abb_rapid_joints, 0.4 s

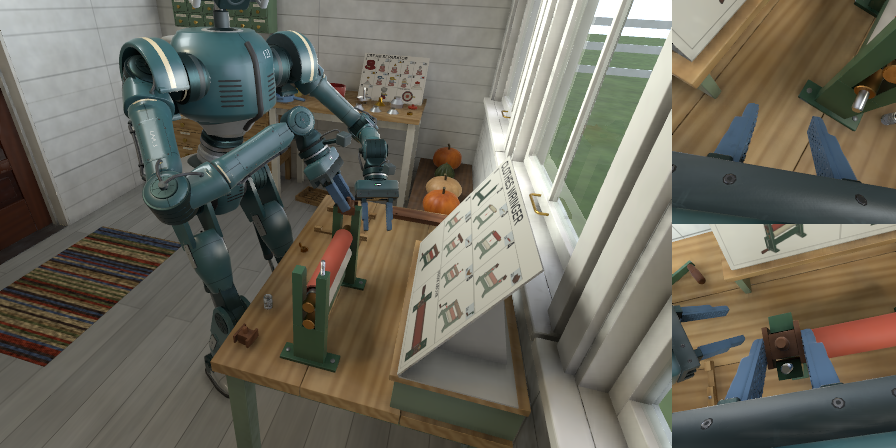R joints 55 24 -63 117 -144 91 49, 468 -16 945, 53 23 -82, 42 -91 1, 35. L joints 32 40 -49 109 -135 59 6, 487 101 835, 45 -45 -77, -71 -70 -1, 51. Torso joints 393. Base. Camera 948 -650 1360, -54 67 -51, 76 64 4
T_ROB_R: MoveAbsJ [54.6,23.8,-63.0,116.9,-144.5,91.0,49.2], vmax, fine, tool0;
T_ROB_R: g_MoveTo 34.9;
T_ROB_L: MoveAbsJ [31.5,39.8,-49.3,109.3,-134.5,58.8,5.7], vmax, fine, tool0;
T_ROB_L: g_MoveTo 50.6;
Set_torso [393.2];
Set_base [0.0,0.0,0.0];

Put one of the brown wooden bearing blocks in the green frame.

T_ROB_R: MoveAbsJ [51.0,24.8,-65.7,115.0,-148.6,86.1,49.0], vmax, fine, tool0;
T_ROB_R: g_MoveTo 0.5;
